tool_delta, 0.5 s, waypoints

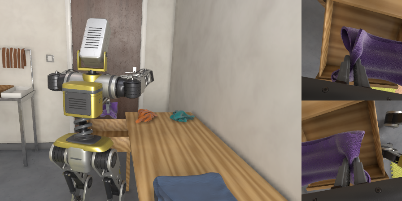R -276 474 1534, 9 99 10, 14 9 -99, 9. L -303 473 1725, 11 99 -7, 13 -9 -99, 9. Base. Camera 1363, 1 24 97, 100 -5 0

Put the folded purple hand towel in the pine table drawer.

R475516688498500497496 L472481688503501497496 B500500500
